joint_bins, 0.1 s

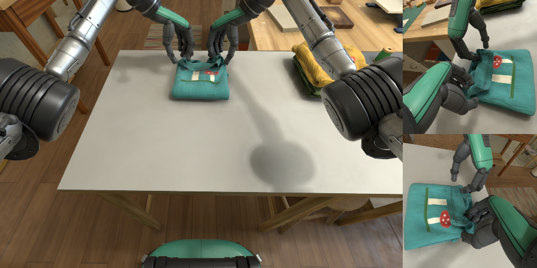R joints 80 7 -35 42 65 -88 -29, 648 -57 909, -29 5 -96, 56 82 -12, 27, tips 15 26 124, 21 67 125, 4 68 125, -12 68 122, -27 70 109. L joints 80 8 -35 43 65 -88 -30, 649 60 911, -27 -5 -96, -55 83 11, 27, tips 15 -26 124, 21 -68 125, 4 -67 125, -13 -68 122, -28 -70 109. Torso joints 204. Base. Head 0 46. Camera 153 0 1239, 56 0 -83, 0 -100 0

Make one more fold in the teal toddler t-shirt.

128 129 129 133 127 128 130 72 128 128 128 128 128 128 128 128 128 128 128 128 128 128 128 127 130 129 136 128 127 131 72 128 128 128 128 128 128 128 128 128 128 128 128 128 128 128 128 128 128 128 128 128
